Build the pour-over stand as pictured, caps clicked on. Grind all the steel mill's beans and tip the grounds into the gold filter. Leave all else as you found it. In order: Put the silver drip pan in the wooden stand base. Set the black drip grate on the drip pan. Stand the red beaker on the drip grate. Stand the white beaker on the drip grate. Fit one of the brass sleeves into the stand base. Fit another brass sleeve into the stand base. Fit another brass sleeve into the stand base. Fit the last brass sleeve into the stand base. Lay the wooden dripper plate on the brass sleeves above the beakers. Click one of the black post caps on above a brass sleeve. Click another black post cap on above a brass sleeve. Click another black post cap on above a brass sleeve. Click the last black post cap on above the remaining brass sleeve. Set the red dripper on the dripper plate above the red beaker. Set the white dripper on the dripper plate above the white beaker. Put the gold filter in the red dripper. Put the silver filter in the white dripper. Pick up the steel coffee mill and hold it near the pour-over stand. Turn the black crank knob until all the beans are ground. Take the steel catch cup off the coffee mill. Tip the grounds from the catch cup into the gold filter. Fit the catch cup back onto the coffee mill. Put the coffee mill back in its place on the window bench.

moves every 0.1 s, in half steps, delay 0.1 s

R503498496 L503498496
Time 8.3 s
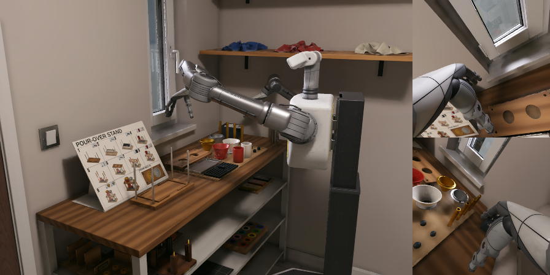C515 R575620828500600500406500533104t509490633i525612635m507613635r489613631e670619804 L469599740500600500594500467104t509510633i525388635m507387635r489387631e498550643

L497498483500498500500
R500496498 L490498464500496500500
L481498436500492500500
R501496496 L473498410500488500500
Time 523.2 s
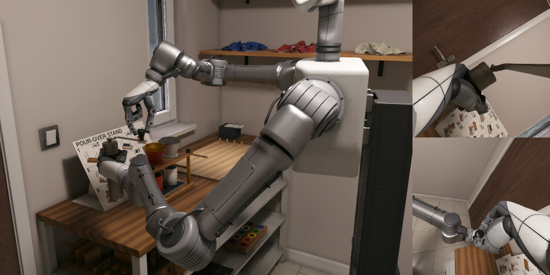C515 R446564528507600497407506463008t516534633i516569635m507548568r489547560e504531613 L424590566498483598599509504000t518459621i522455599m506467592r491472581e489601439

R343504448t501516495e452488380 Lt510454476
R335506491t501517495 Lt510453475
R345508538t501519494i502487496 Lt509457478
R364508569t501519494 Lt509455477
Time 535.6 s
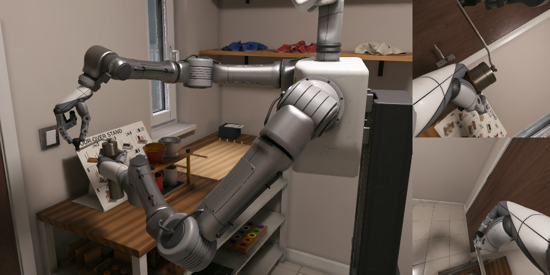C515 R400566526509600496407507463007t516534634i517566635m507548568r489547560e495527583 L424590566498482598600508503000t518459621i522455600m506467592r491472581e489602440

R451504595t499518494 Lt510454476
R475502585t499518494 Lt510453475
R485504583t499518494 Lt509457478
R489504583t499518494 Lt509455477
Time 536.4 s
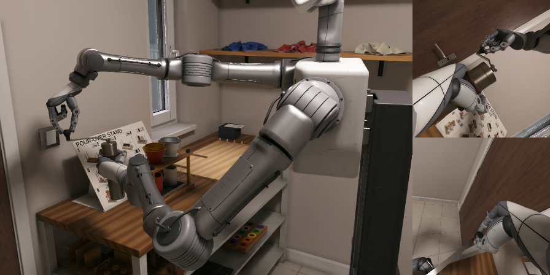C515 R389568558507600496407505463007t516533634i517565635m507548568r489547560e496529589 L424590566499483599600507503000t518459621i522454600m506467592r491472580e487600439

R534498581t499519493 Lt510454476
R558498585t499519494 Lt510453475
R587496595t499519494 Lt509457478
R616494592t499519494i502486495 Lt509455477
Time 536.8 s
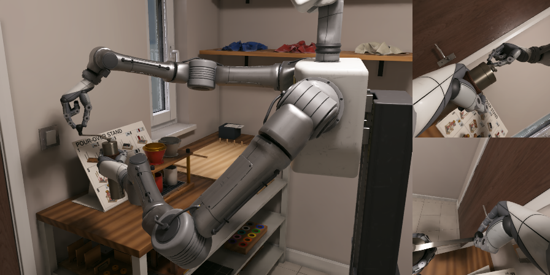C515 R397567575506600496407504463007t516534634i517566635m507548568r489547560e504535613 L424591566498484599600507503000t518459621i522455600m506467592r491472580e487599439

R646492572t499518494e592532644 Lt510454477
R666492539t499517494i503484494e601524630 Lt510453475
R674490492t498516494 Lt509457478
R666490446t498516494 Lt509455477
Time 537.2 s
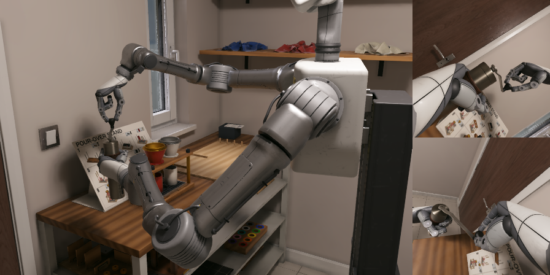C515 R427566586504600496407503464006t516536633i517567635m507548568r489547560e524541641 L424590567499485599600509503000t518459621i522455600m506467592r491472580e487600439

R643492401t498516495 Lt510454476
R615494368t498516495 Lt510453475
R575494343t498517495 Lt509457478m499489465
R532496329t499517494 Lt509455478
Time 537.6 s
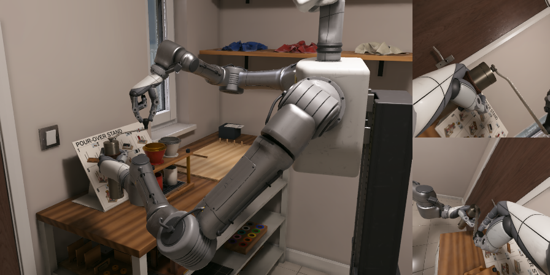C515 R453563565505600496407503464007t516534634i517566635m507548568r489547560e524543640 L424590566498483599599511504000t518459621i522455600m506467592r491472581e489602440

R486498325t499519494i502486496 Lt510454477
R444500336t499519494 Lt510453475
R403502361t499519494 Lt509456478
R371506394t499519494i501488496 Lt510455477
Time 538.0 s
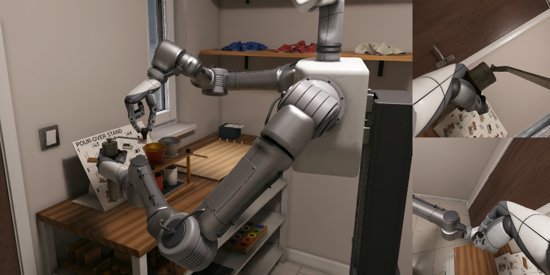C515 R450563534507600496407505463007t516533634i518564635m507548568r489547560e508541621 L423590566498482598599510503000t518459622i522455600m506467592r491472580e489602440

R346508438t499519494e452478380 Lt510454476
R338510484t500520493e466474394 Lt510453475
R348510530t499520493i502487495e478468417 Lt509456478
R363510561t499519493e484458428 Lt509455477
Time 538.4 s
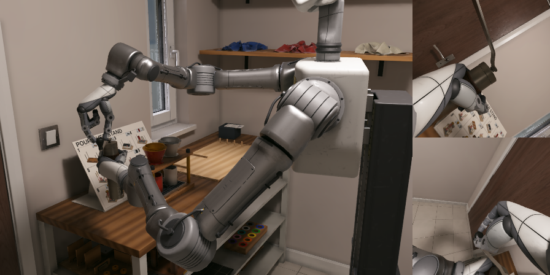C515 R415565518509600497407507463007t516534634i517565635m507548568r489547560e496533590 L424590566498482598600509503000t518459621i522455600m506467592r491472581e489602440

R392508584t499519494e491458446 Lt510454476e492492499
R420504596t499518494 Lt510453475
R437502603t499518494i503485495 Lt509457478
R457504630t499518494 Lt509455477
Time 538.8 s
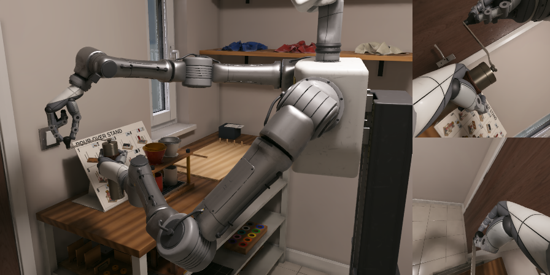C515 R393567534508600496407506463007t516534634i517566635m507548568r489547560e494526579 L424590566498482598600508504000t518459621i522454600m506467592r491472580e489602440

R481506655t499518494 Lt510454477
R510504648t499518494 Lt510453475
R536502620t499518494i501486495 Lt509457478
R549498602t499518494 Lt509455477
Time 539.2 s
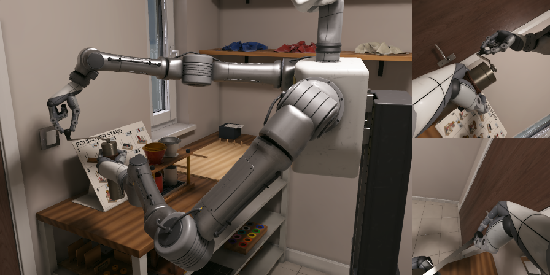C515 R389568561507600496407505463007t516534634i518565635m507548568r489547560e497528594 L423591566498483598600507503000t518459621i522454600m506467592r491472580e487600439

R561496592t499519494 Lt510454476m500489465
R587494584t499518494 Lt510453475
R613494583t499519494e580526646 Lt509457478
R621496562t499518494 Lt509455477
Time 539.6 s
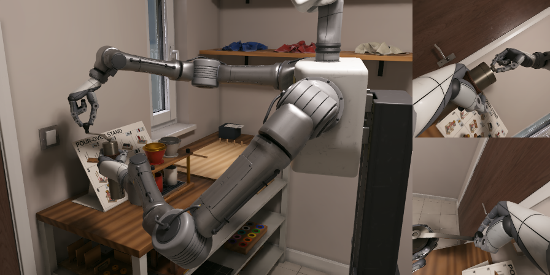C515 R403567579506600496407504463007t516534633i517566635m507548568r489547560e509534623 L424590566498484599600508503000t518459621i522455600m506467592r491472580e487599439

R610496534t499518494 Lt510454477
R573498511t499516495i503484495 Lt510453475
R535500500t499516495 Lt509457478
Rt499516495 Lt509455477
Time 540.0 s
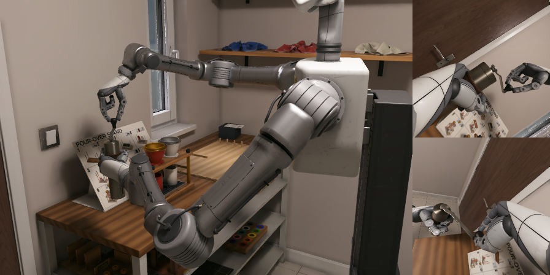C515 R421566586505600496407503463006t516535633i517567635m507548568r489547560e519536636 L425590567498485599599510503000t518459621i522455600m506467592r491472580e488600439

Rt498516495 Lt510454476
Rt499516495 Lt510453475
Rt499516495 Lt509457479
Rt499516495 Lt509455478
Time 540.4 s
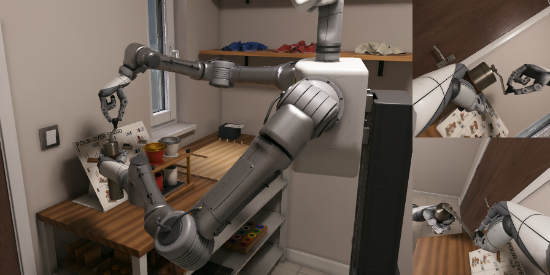C515 R421566585506600496407504463006t516535634i517567635m507548568r489547560e519536636 L424591566498484599599510504000t518459621i522455600m506467592r491472580e488601439

Rt499516495 Lt510454476
Rt499516494 Lt510453475
Rt499516494 Lt509456478
R522502502t499516494 Lt509455477i500498457
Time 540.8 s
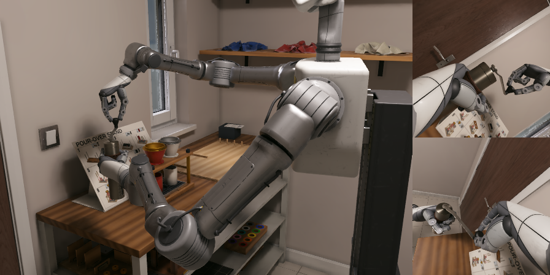C515 R421566585506600496407504463006t516535634i518567635m507548568r489547560e519536636 L424590566498484599599510504000t518459621i522455600m506467592r491472580e488601439

R559498500t499516495 Lt510454476
R602494486t499516495 Lt510453475
R638490455t499516495 Lt509457478
R645490416t499516494e537496533 Lt509455477i499498457
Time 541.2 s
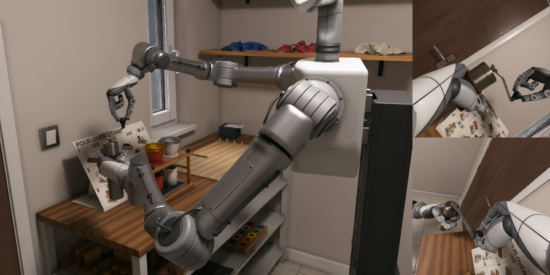C515 R431565584506600496407504463006t516535633i517567635m507548568r489547560e525536642 L424590566498484599599510504000t518459621i522455600m506467592r491472580e488601439

R622490375t499516494e496492497 Lt510454477
R580494344t499516494e451498457 Lt510453475
R535496325t499517495 Lt509457478
R491498324t499518494 Lt509455477
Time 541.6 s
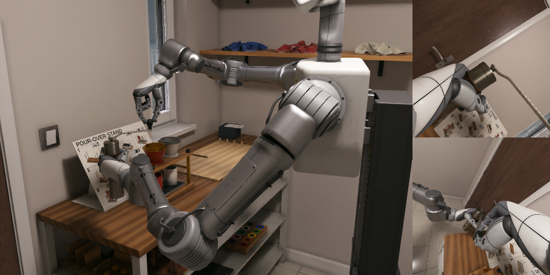C515 R456563557505600496407504464007t516534634i518566635m507548568r489547560e520536638 L424590566498483598599511504000t518459621i522455600m506467592r491472580e489602440

R446498334t499519494 Lt510454476m499489465
R407502358t499519494i501487496 Lt510453475
R373504392t499517495i501489497 Lt509457478
R351508435t499515495i501491497 Lt509455477
